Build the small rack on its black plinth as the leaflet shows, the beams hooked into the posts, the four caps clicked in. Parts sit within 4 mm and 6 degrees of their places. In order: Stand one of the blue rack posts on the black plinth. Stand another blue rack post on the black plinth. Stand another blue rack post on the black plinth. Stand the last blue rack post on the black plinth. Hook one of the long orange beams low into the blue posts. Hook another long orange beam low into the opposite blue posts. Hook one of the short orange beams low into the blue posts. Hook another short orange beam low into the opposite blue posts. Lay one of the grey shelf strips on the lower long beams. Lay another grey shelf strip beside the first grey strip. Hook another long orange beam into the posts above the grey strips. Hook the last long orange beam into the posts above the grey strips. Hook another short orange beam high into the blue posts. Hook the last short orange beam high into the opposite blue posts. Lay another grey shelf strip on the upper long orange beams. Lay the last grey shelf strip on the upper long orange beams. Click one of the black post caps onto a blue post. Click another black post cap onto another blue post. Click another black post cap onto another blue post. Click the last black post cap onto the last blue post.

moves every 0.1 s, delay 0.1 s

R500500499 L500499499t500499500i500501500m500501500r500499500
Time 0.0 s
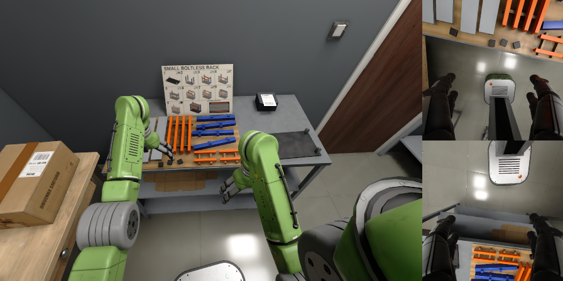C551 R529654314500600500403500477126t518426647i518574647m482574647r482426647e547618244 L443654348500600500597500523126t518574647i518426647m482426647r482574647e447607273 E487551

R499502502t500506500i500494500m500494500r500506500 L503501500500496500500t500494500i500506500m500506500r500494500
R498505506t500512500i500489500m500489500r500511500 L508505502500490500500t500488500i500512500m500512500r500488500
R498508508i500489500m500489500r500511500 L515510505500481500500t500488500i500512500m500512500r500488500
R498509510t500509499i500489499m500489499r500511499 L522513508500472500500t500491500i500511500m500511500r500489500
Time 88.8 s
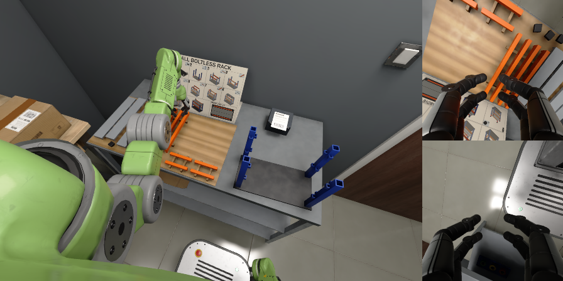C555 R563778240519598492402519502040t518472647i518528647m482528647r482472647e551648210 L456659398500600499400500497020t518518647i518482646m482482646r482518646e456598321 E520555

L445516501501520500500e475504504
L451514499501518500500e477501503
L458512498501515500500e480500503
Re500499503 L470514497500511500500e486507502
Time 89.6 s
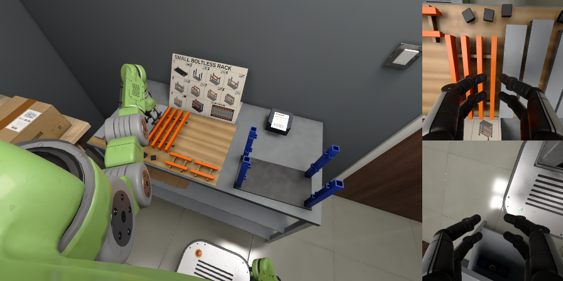C555 R563779240519598492402519502040t518472647i518528647m482528647r482472647e551649210 L426673398501600500406501534020t518518647i518482646m482482646r482518646e443602323 E520555

Le501501500
hold
hold
hold
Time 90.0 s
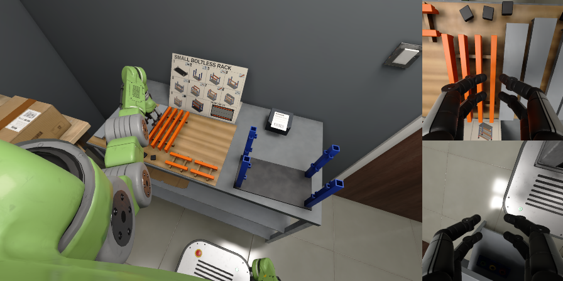C555 R563778240519598492402519502040t518472647i518528647m482528647r482472647e551648210 L426674398500600500406500534020t518518647i518482646m482482646r482518646e443603323 E520555

hold
hold
L502498499
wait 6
L501505498500501500500
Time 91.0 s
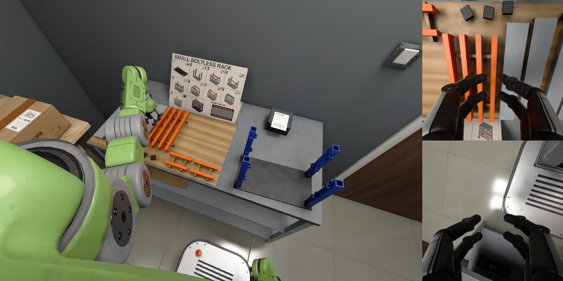C555 R563778240519598492402519502040t518472647i518528647m482528647r482472647e551648210 L426674398500600500406500534020t518518647i518482646m482482646r482518646e443603323 E520555

L500511498
L500517498
L499520499
L500520499
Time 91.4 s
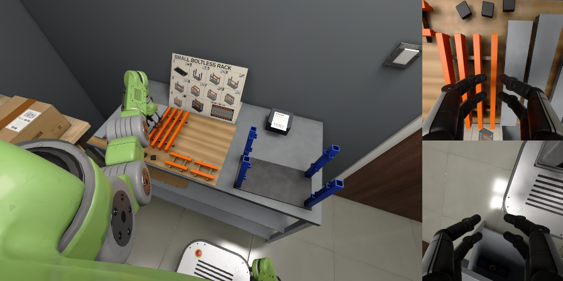C555 R563778240519598492402519502040t518472647i518528647m482528647r482472647e551648210 L426682398501600499406501535020t518518647i518482646m482482646r482518646e443604324 E520555

L500517499
L500514499
L500512498
L501510499
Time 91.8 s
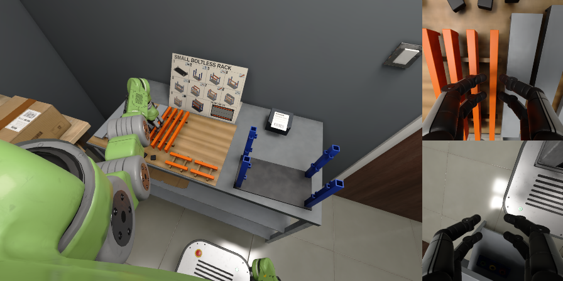C555 R563778240519598492402519502040t518472647i518528647m482528647r482472647e551648209 L425689398500600500406501535020t518518647i518482646m482482646r482518646e442606325 E520555

L501508499
hold
L501501498
L501501498i500499501m500498501
L501501498500500501500
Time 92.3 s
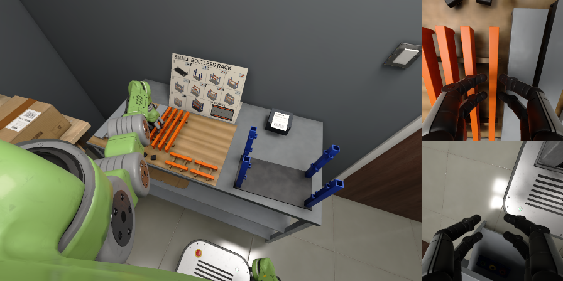C555 R563778240519598492402519502040t518472647i518528647m482528647r482472647e551648210 L425691398501600500406501534019t518518647i518482646m482483646r482518646e442606326 E520555

hold
hold
Lt500497500i500502500m500501501r500498500
Lt500495500i500505500m500504500r500496500
Lt500495500m500504500
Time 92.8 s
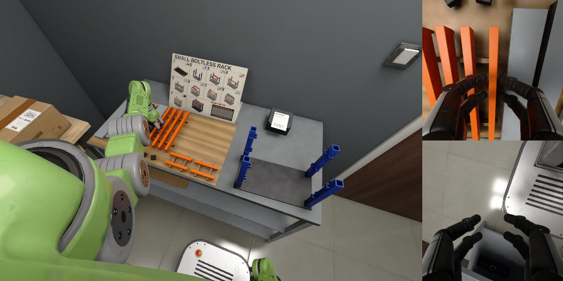C555 R563778240519598492402519502040t518472647i518528647m482528647r482472647e551648210 L425691398500600500406500534015t518516647i518484647m482485646r482517646e442606326 E520555

Lt500495500i500505500m500505500r500496500
Lt500500499i500505500m500504500r500496500
Li500500499m500499500r500495500
Lt500489495i500514494m500514494r500486494
Lt500478490i500527485m500527485r500473485
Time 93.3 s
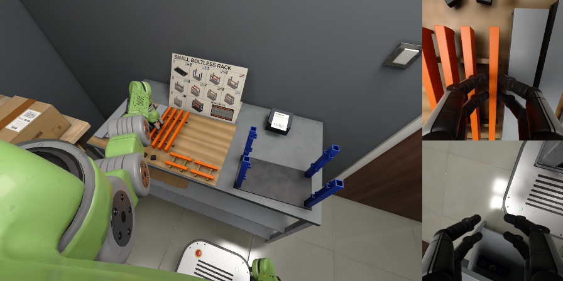C555 R563778240519598492402519502040t518472647i518528647m482528647r482472647e551648210 L426691398500600500406500534011t518514646i518487646m482487646r482514647e442606326 E520555

Lt500471485i500538476m500538476r500463476
Lt500473485r500465477
Lt500474486i500538476r500465478
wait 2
L500493499
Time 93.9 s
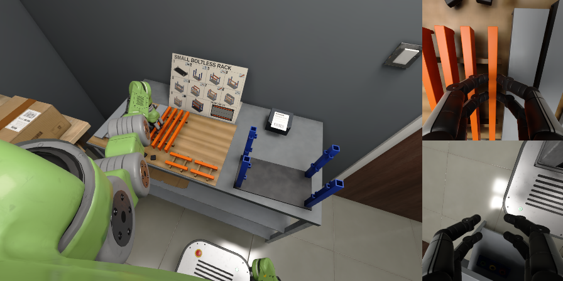C555 R563778240519598492402519502040t518472647i518528647m482528647r482472647e551648210 L426691398500600500406500534007t518511646i518488646m482489646r482512646e442606326 E520555

L500486499
L501478499
L502473498
L508468498500502500500
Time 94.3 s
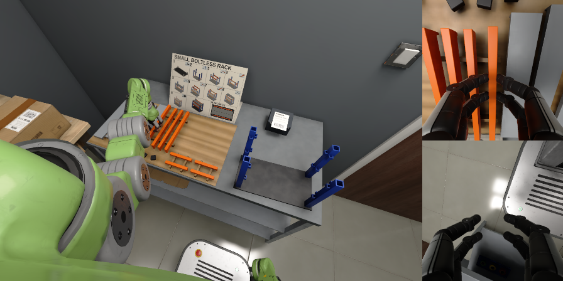C555 R563778239519598492402519502040t518472647i518528647m482528647r482472647e551648209 L426685398500600500406500534007t518511646i518488646m482489646r482512646e443606324 E520555

L517467497500504499500
L534472495500508499500
L549480493499512499500
L558483491499514500500
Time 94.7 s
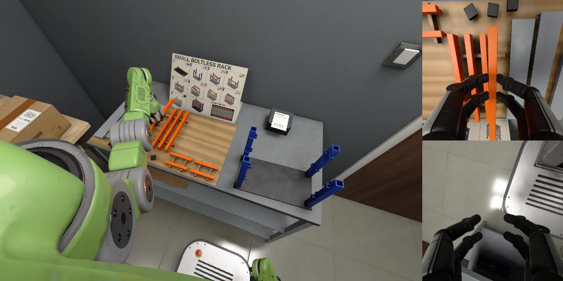C555 R563778240519598492402519502040t518472647i518528647m482528647r482472647e551648210 L436673397500600500410500543007t518511646i518488646m482489646r482512646e450606320 E520555

L560482490499515499500
L560480488499516499500
L558477486500515499500
L557476485499515499500e524490491
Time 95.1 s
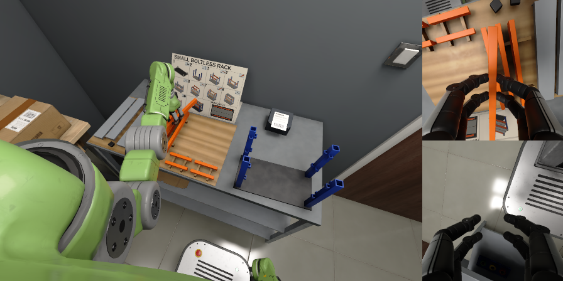C555 R563778240519598492402519502040t518472647i518528647m482528647r482472647e551648209 L461665393501600499422501562007t518511646i518488646m482489646r482512646e460605315 E520555

L556475484499516500500e524487493
L555473484499516500500e524487494
Re500501498 L555473482499515500500e523486494
L555472482499515500500e523484494
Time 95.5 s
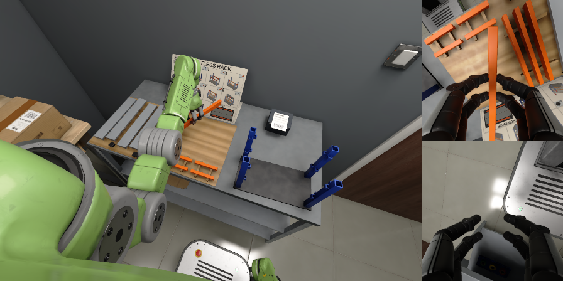C555 R563780240519598492402519502040t518472647i518528647m482528647r482472647e551649211 L485655386500600499438501578007t518511646i518488646m482489646r482512646e471601311 E520555

L554472480499516499500e523484494
L553471479500516499500e523482494
Re500501498 L552472477500516500500e523481493
L552473476500517500500e524484493
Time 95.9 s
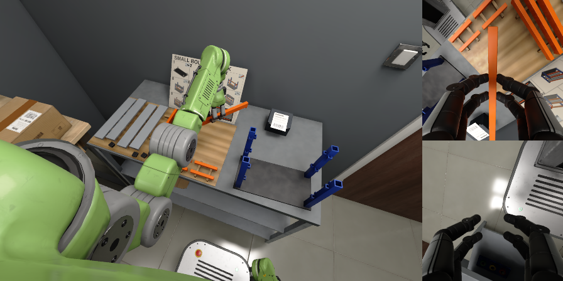C555 R563780240519598492402519502040t518472647i518528647m482528647r482472647e551649211 L509644378499600499458501591007t518511646i518488646m482489646r482512646e481594308 E520555

L551475474499517500500e524489494
L551476472500517500500e524489492
L550480470500517499500e524490491
L549483467500518499500e524492489
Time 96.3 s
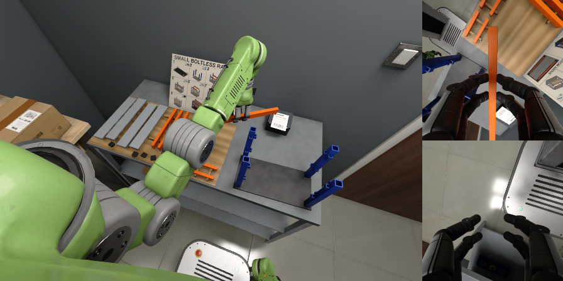C555 R563779240519598492402519502040t518472647i518528647m482528647r482472647e551649211 L531633366498600499483501599007t518511646i518488646m482489646r482512646e492588304 E520555

L548485465500519499500
L547489463500519499500
L544492463500519499500
L537497465500517499500
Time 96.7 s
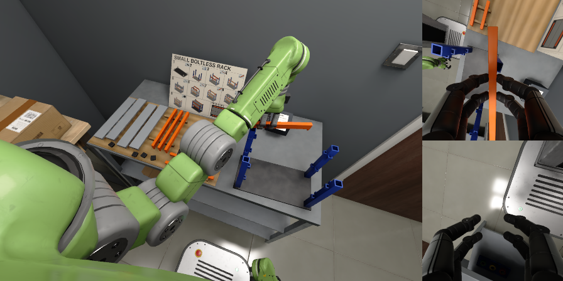C555 R563779240519598492402519502040t518472647i518528647m482528647r482472647e551649211 L553628351498600500512501599007t518511646i518488646m482489646r482512646e502585298 E520555

L530505470500514498500
L518520481500509498500t500475486i500538475m500536476
L507533491500505499500
L500541497
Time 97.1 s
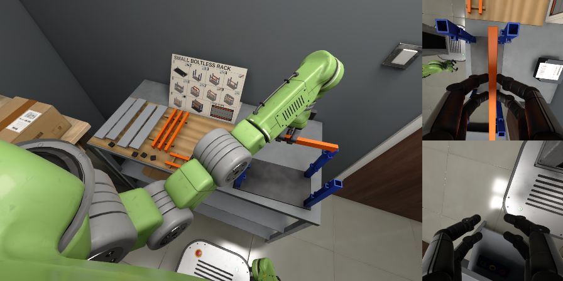C555 R562779240519598492402519502040t518472647i518528647m482528647r482472647e550649211 L564634341499600500530500596007t518511646i518488646m482489646r482512646e505591295 E520555

L498543499
L498541500
L499537501
L499533502
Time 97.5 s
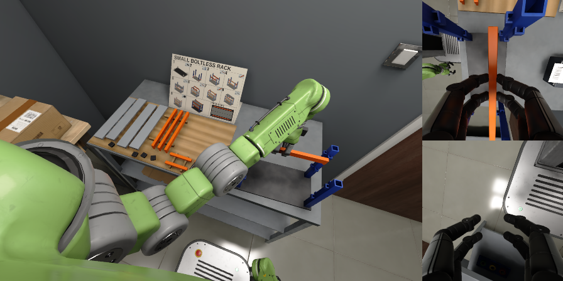C555 R563779240519598492402519502040t518472647i518528647m482528647r482472647e551649211 L565652340499600500531501595007t518511646i518488646m482489646r482512646e505602294 E520555

L499528504
L499520504
L499512503
L499505501
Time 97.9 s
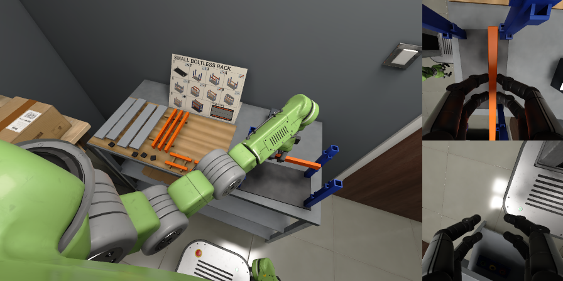C555 R562779240519598492402519502040t518472647i518528647m482528647r482472647e550649211 L565663342499600500531501595007t518511646i518488646m482489646r482512646e505607294 E520555

hold
hold
hold
hold
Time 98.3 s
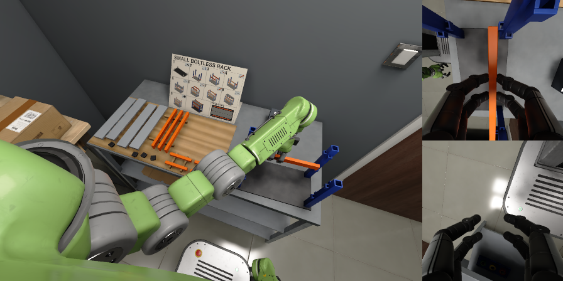C555 R562779240519598492402519502040t518472647i518528647m482528647r482472647e551649211 L565664342499600500530500595007t518511646i518488646m482489646r482512646e505607294 E520555

L498499500
L497499500
L497499500t500476487
hold
hold
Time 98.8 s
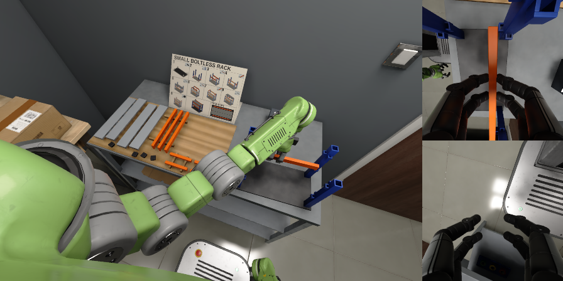C555 R562779240519598492402519502040t518472647i518528647m482528647r482472647e551649211 L564664342499600500530500595007t518511646i518488646m482489646r482512646e505607294 E520555

hold
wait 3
L502499502499501500500
L505498505498502500500
L504499508499504500500
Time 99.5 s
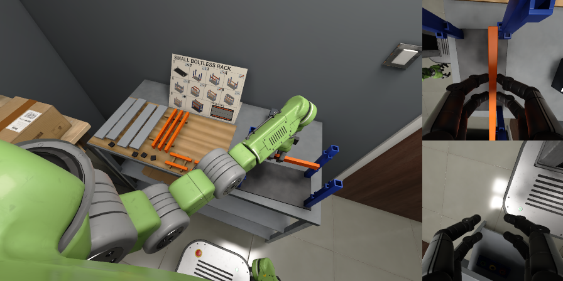C555 R563779240519598492402519502040t518472647i518528647m482528647r482472647e551649211 L566664344499600498532502595007t518511646i518488646m482489646r482512646e507605296 E520555

L502499509500505500500
L500499508500504499500
L498499506500503499500
L497500505500501500500
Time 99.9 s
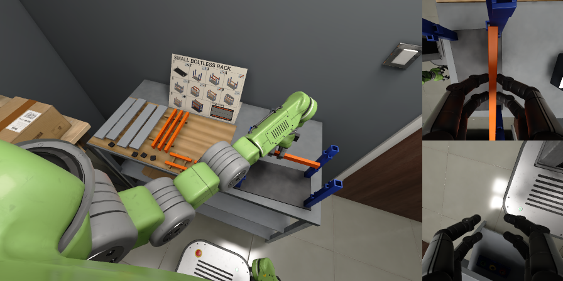C555 R562779240519598492402519502040t518472647i518528647m482528647r482472647e550649211 L566665347499600498538502593007t518511646i518488646m482489646r482512646e508603299 E520555

L497500505500498500500
L499500505501495499500
L501502505501494499500
L501503503500496500500
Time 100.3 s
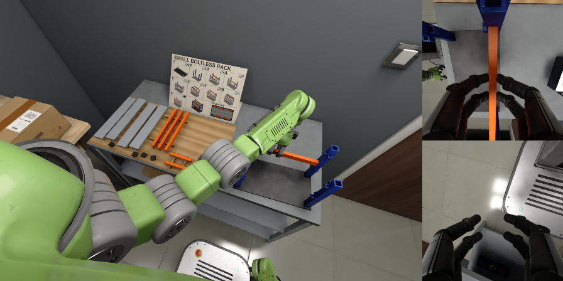C555 R562779240519598492402519502040t518472647i518528647m482528647r482472647e550649211 L567665350499600499532502595007t518511646i518488646m482489646r482512646e508603300 E520555

L500504500
L500505499
L499505499
L499504499
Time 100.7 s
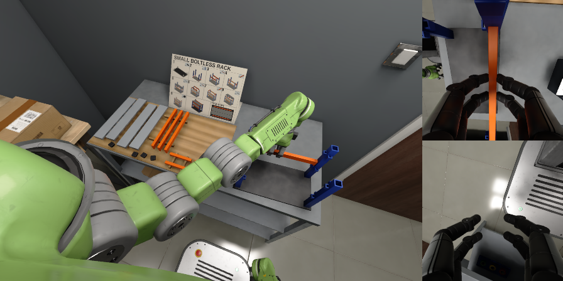C555 R562779240519598492402519502040t518472647i518528647m482528647r482472647e550649211 L567668350498600498531502595007t518511646i518488646m482489646r482512646e509603301 E520555

L498505499
L499506499
L499505500
L499502500
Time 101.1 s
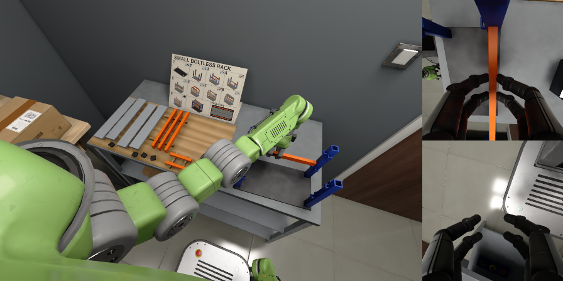C555 R562779240519598492402519502040t518472647i518528647m482528647r482472647e550649211 L567671350499600498531502595007t519511646i518488646m482489646r482512646e509604301 E520555

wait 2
Lt500486494i500523489m500522489r500479490
Lt500499499i500503499m500502499r500498499
Lt500501500i500499500m500499500r500501500
L498502499t500501500i500499500m500499500r500501500
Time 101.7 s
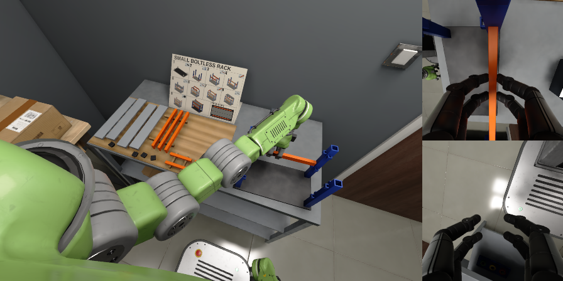C555 R563779240519598492402519502040t518472647i518528647m482528647r482472647e551649211 L567671350499600499531502595009t518513646i518487646m482488646r482513646e509604301 E520555

Lt500502500i500499500m500499500r500501500
Lt500502500i500498500m500498500r500502500
Lt500507500i500493500m500493500r500506500
L499499499m500493500r500507500
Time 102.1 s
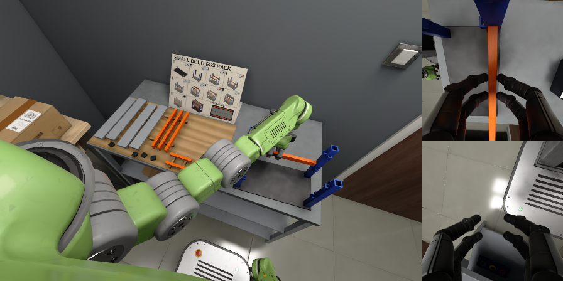C555 R562779240519598492402519502040t518472647i518528647m482528647r482472647e550649211 L567671350499600498531502595014t518515646i518485647m482485646r482515646e509605301 E520555

Li500495500r500505500
hold
L499496499
L499489499
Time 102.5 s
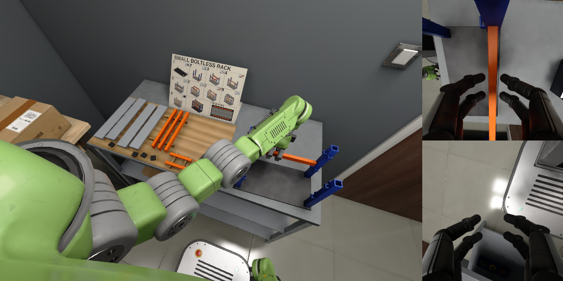C555 R562779240519598492402519502040t518472647i518528647m482528647r482472647e550649211 L567671350499600498531502595026t518521646i518479647m482479646r482521646e509604301 E520555

L499478499
L498467500e500484501
Re500501499 L498457500e501477501
L498448499e502473502
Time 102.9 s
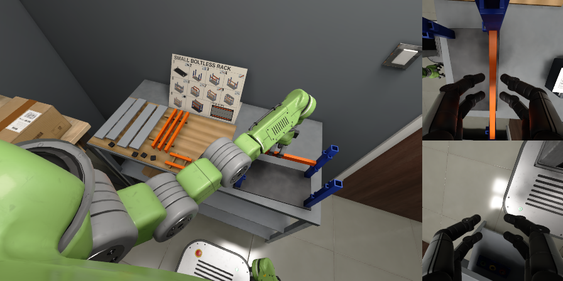C555 R562780240519598492402519502040t518472647i518528647m482528647r482472647e550649211 L567661350499600499531502595026t518521646i518479647m482479646r482521646e509599301 E520555

L498445499e502470503
Re500500499 L496445501500499500500e502466504
L489456506499496501500i500501500e498474506
L477471515499492501500t500495499i500509497m500508498r500492498
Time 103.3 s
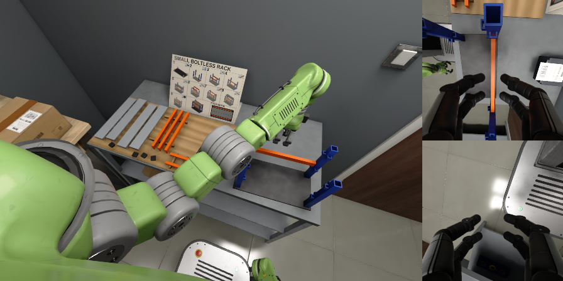C555 R562779240519598492402519502040t518472647i518528647m482528647r482472647e550649211 L566637351500600499530501595026t518521646i518479647m482479646r482521646e508587302 E520555

L465486523499489501500t500500501i500502500m500501500r500499500
L455500529498485501500t500497500i500506499m500505499r500495499
L448506532498483501500t500489497i500515495m500515495r500485495
L445509531499482501500t500498499i500502500m500502500r500498500
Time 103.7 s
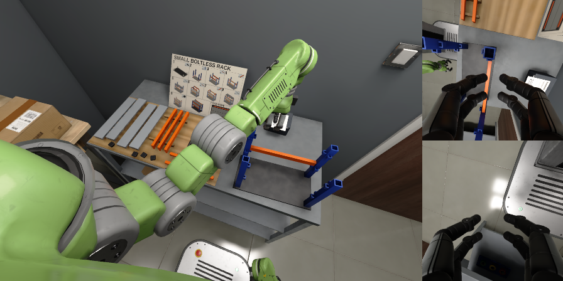C555 R562779240519598492402519502040t518472647i518528647m482528647r482472647e550649211 L550633362499600497511503599018t518518646i518484646m482483645r482517645e499587308 E520555

L444510528500482501500t500502501i500495502m500496502r500504502
L443512526501482501500
L443512524501482501500
L443514522501482501500
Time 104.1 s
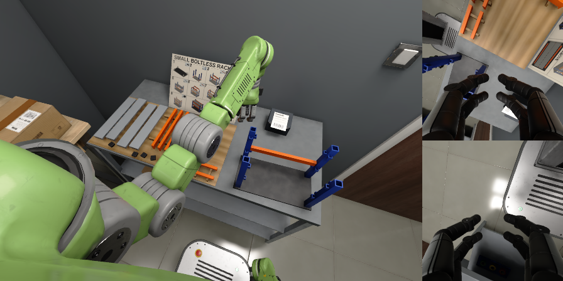C555 R563779240519598492402519502040t518472647i518528647m482528647r482472647e551649210 L526638374499600496484503599019t518518646i518483647m482483646r482517646e487593311 E520555

L443515521501482500500i500499500
L443517519502482500500
L442518517502482501500e474512503
L442519516501482501500
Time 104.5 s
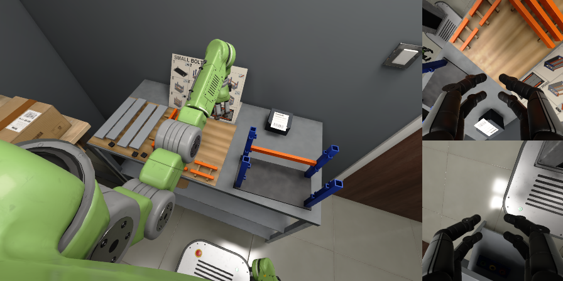C555 R563779240519598492402519502040t518472647i518528647m482528647r482472647e551649211 L501645383500600498457502590020t518518647i518482647m482482647r482518647e475599313 E520555

L442518514502482501500
L442519512502481501500
L442520511501480501500
L442520510501480501500
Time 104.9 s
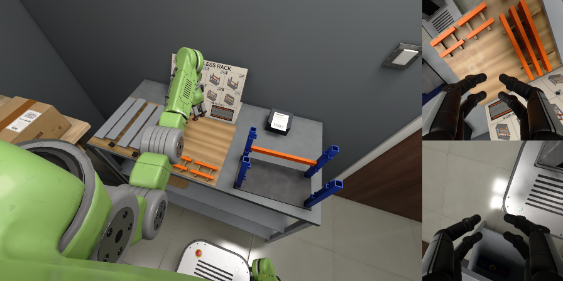C555 R563779240519598492402519502040t518472647i518528647m482528647r482472647e551649211 L476654390500600500433500575020t518518647i518482647m482481647r482518647e464605315 E520555

L442520508501480501500
L443520506501480500500
L446518504501481500500
L452516502501483500500
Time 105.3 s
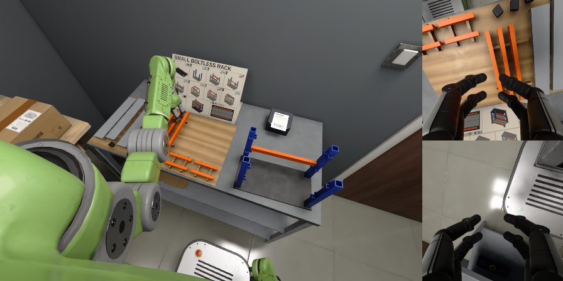C555 R563779240519598492402519502040t518472647i518528647m482528647r482472647e551649211 L450663393500600500414500551020t518518647i518482647m482481647r482518647e453609317 E520555

L462516501500486500500
L474517500500490500500
L485517500500494501500
L494515499
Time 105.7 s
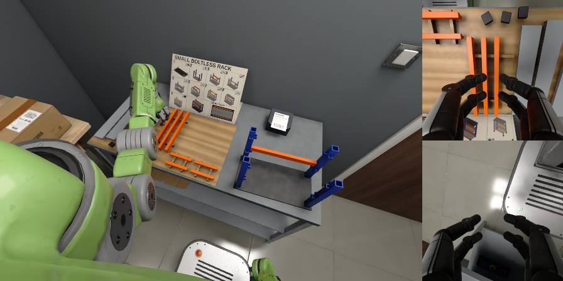C555 R563779240519598492402519502040t518472647i518528647m482528647r482472647e551649211 L436671394501600499406501534020t518518647i518482647m482481647r482518647e448611319 E520555

L499509499
L501503498501500500500
hold
hold
